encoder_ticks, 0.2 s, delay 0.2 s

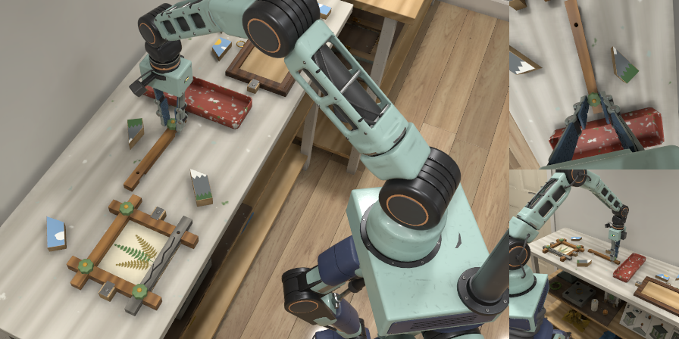R joints 40 47 -9 82 9 52 -108, 436 -412 843, 0 1 -100, 84 -55 0, 27. Torso joints 318. Base. Camera 401 525 1930, -10 -58 -81, -99 14 2
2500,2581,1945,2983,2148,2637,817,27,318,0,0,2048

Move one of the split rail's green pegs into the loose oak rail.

2500,2585,1946,2984,2148,2631,816,0,318,0,0,2048
